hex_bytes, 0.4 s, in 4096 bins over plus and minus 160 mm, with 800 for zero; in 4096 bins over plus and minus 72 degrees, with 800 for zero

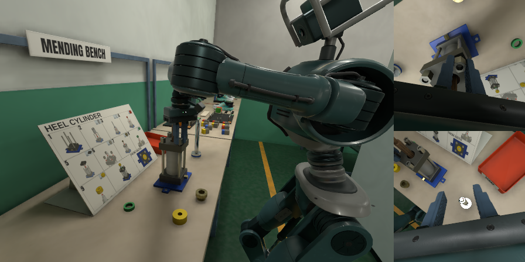R 21 114 930, -55 77 -33, -52 0 86, 46. L -49 237 642, 0 100 -1, -80 -1 -60, 19. Base. Camera 430, 2 30 95, 100 -5 0

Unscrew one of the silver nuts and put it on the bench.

8008008008008008009577FB7FF8018008026B8FFE800800800
